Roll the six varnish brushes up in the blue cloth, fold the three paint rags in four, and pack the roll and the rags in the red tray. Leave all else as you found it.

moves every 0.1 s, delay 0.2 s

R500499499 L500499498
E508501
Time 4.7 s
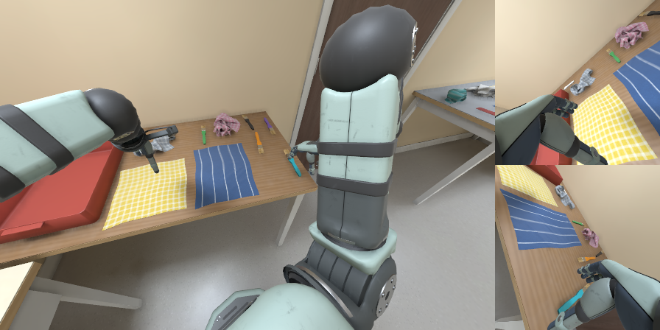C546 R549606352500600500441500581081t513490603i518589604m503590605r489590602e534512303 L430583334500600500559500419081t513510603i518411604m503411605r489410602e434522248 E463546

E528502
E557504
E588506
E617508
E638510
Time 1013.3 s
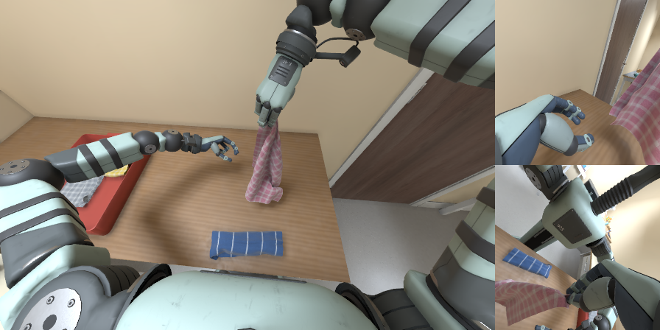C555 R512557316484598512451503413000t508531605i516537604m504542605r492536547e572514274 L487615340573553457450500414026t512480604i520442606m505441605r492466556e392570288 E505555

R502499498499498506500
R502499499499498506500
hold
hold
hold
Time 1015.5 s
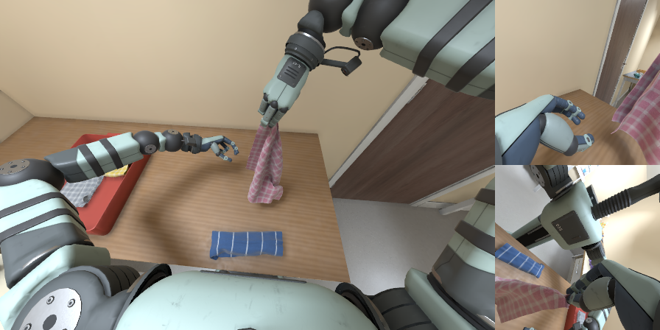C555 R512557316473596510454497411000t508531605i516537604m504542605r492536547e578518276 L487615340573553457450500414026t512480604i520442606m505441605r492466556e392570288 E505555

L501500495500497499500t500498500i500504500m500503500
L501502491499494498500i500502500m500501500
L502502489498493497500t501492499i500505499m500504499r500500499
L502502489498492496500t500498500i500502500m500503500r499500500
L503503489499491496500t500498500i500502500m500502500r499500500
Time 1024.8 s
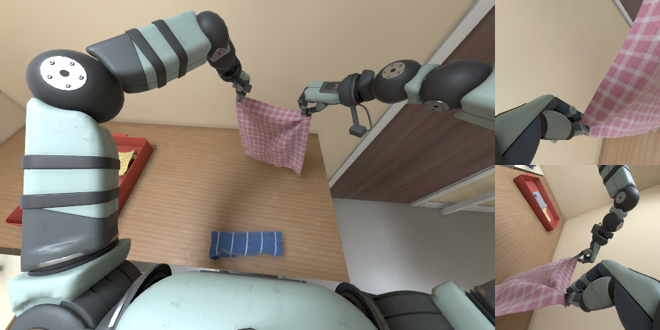C555 R541574347492590542413473541000t509531605i516539604m504541605r492536547e600520257 L494583379483598510448500415000t514463605i523459605m505461605r492464547e445529300 E505555

R504509506501507500500 L505493504506501508500
R501505503501504500500 L502496502503500505500
hold
hold
hold
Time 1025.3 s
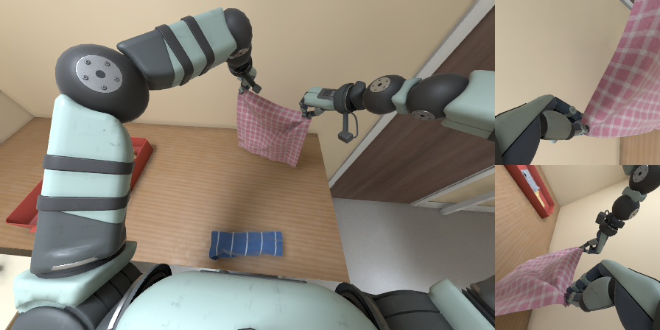C555 R544579351497590544419472552000t510531605i516539604m504541605r492536547e599521259 L496579383468593521445500416000t514463605i523459605m505461605r492464547e455528299 E505555

hold
hold
R498498499 L498500499
L497500499
hold
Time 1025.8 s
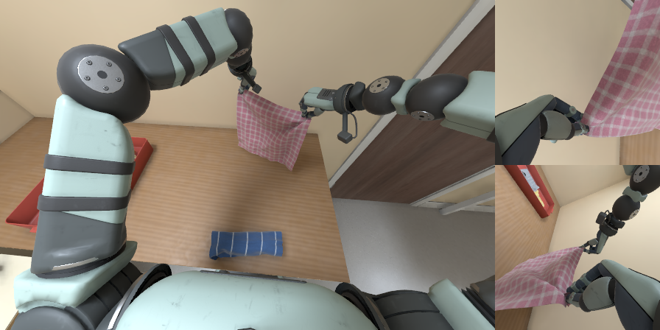C555 R544579351497590544419472552000t510531605i516539604m504541605r492536547e599521259 L496579383468593521445500416000t514463605i523459605m505461605r492464547e455528299 E505555

hold
hold
L499499498
hold
hold
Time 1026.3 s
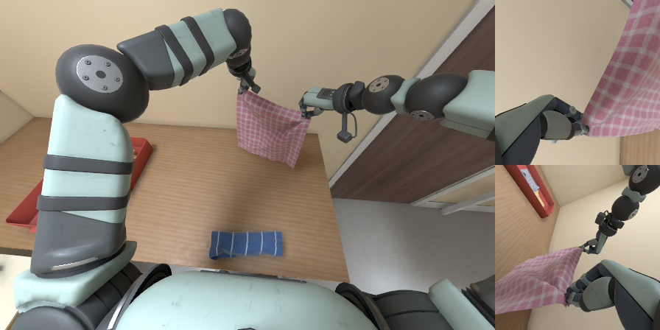C555 R544579351497590544419472552000t510531605i516539604m504541605r492536547e599521259 L495579383468593520446500416000t514463605i523459605m505461605r492464547e454528299 E505555

hold
hold
hold
hold
hold
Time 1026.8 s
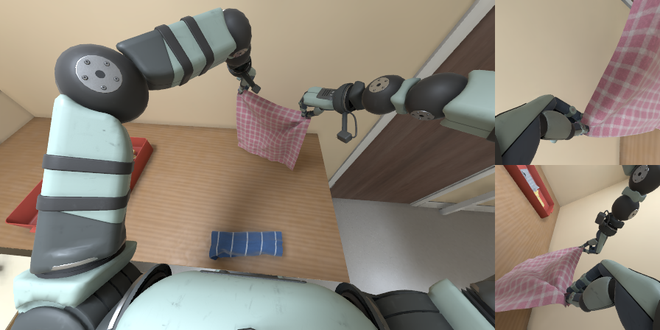C555 R544579351497590544419472552000t510531605i516539604m504541605r492536547e599521259 L495579383468593520446500416000t514463605i523459605m505461605r492464547e454528299 E505555

hold
hold
hold
hold
hold
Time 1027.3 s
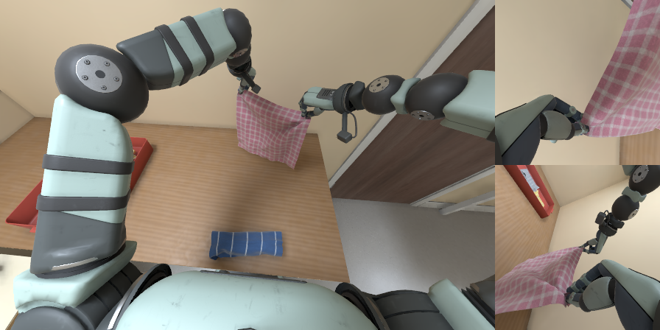C555 R544579351497590544419472552000t510531605i516539604m504541605r492536547e599521259 L495579383468593520446500416000t514463605i523459605m505461605r492464547e454528299 E505555

hold
hold
hold
hold
hold
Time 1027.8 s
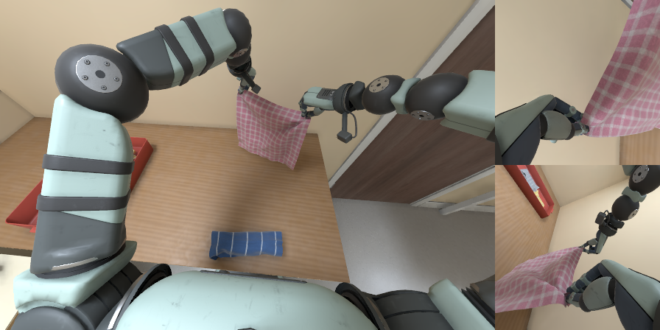C555 R544579351497590544419472552000t510531605i516539604m504541605r492536547e599521259 L495579383468593520446500416000t514463605i523459605m505461605r492464547e454528299 E505555

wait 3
R499502499 L499501499
R499505499 L499503499
R500507499 L499505500
R501507499499500500500 L498505500
R500508499 L499505500
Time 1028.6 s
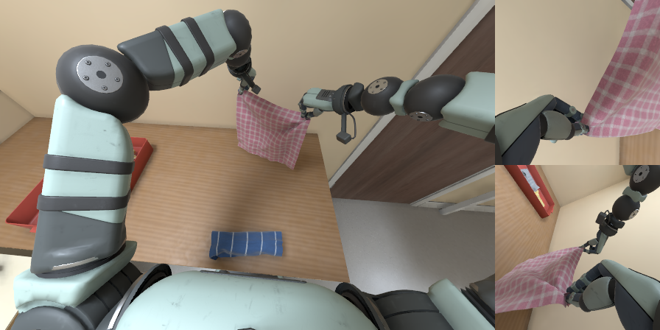C555 R544580351497590544419472552000t510531605i516539604m504541605r492536547e599521260 L496580383468593521445500416000t514463605i523459605m505461605r492464547e454528299 E505555

R500508499 L499505500
R500508499 L499505500
R500508499 L499505499
R500508500 L499505499
R500507500 L499505500
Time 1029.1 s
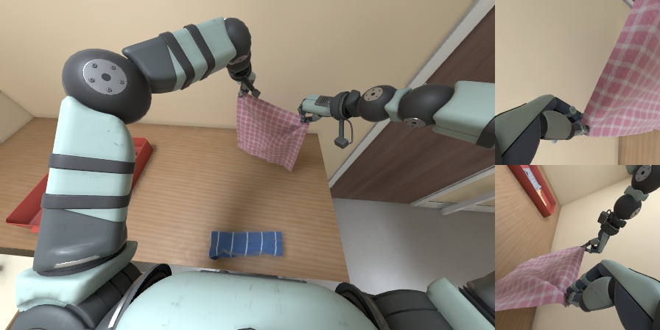C555 R544585351497590543419473552000t510531605i516539604m504541605r492536547e600523261 L495583384468593520446500416000t514463605i523459605m505461605r492464547e454530300 E505555

R500506499 L499504500
R500505499 L499504500
R500503499
hold
hold
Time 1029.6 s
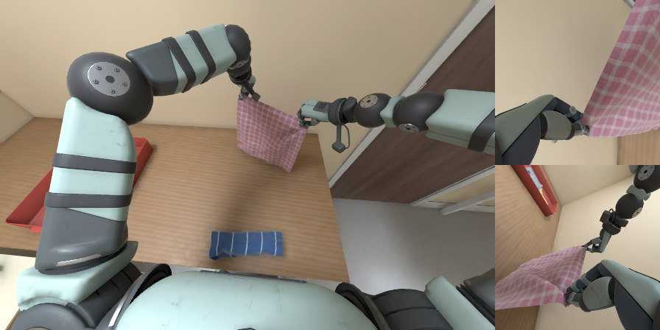C555 R545589352497590543419473552000t510531605i516540604m504541605r492536547e601524263 L496586384468593520446500416000t514463605i523459605m505461605r492464547e454531301 E505555

hold
hold
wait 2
R496500494 L495500494
R493501490 L492500489
R491501488 L491500487
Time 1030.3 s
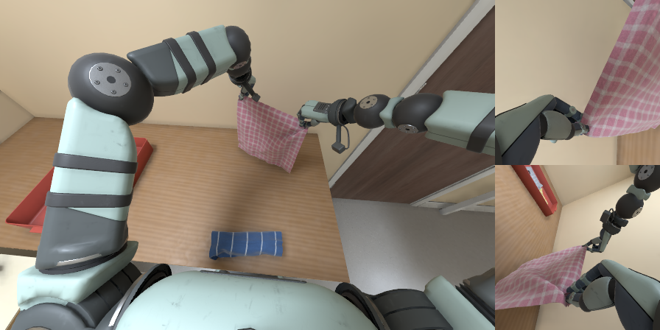C555 R545589352497590543419473552000t510531605i516540604m504541605r492536547e601525263 L496586384468593520446500416000t514463605i523459605m505461605r492464547e454531301 E505555

R491501487e501501499 L491501487
R491502487e501501499 L491501488500501500500
R491503487e500499500 L492502487
R491503487e499498500 L491502487
R491503486499500500500e499499500 L490503486
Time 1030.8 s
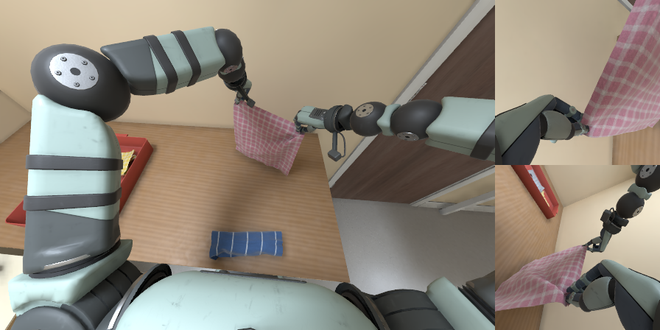C555 R541590346497590544419473552000t510531605i516540604m504541605r492536547e601524261 L492587378468593521445500416000t514463605i523459605m505461605r492464547e446528299 E505555

R491505485 L490504485
R491505486499500500500 L490504485
R491505486499500501500 L490505486e485502499
R490506485498500501500 L490506486
R490507485498500501500 L490508485
